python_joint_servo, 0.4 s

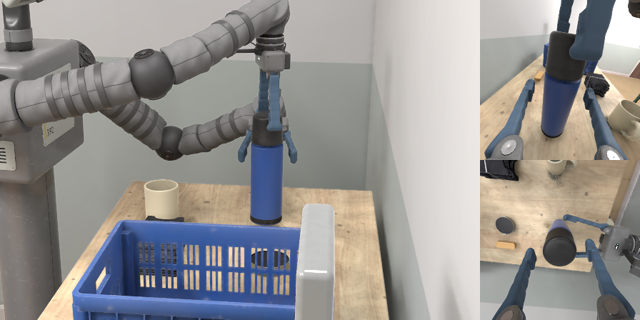R joints 102 -5 -76 50 -141 138 161, 595 64 1156, 0 0 -100, -38 92 0, 108. L joints 36 27 -17 91 -101 86 -81, 591 83 1059, 15 -97 -18, -99 -15 0, 107. Camera 880 -1697 1656, -19 93 -32, 98 20 0
right.servo_j([1.788, -0.081, -1.320, 0.864, -2.467, 2.412, 2.810])
right.gripper.move(0.108)
left.servo_j([0.632, 0.477, -0.297, 1.595, -1.759, 1.503, -1.410])
left.gripper.move(0.107)

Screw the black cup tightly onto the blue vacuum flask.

right.servo_j([1.928, -0.149, -1.384, 0.668, -2.418, 2.490, 2.653])
left.servo_j([0.623, 0.578, -0.239, 1.574, -1.684, 1.588, -1.483])
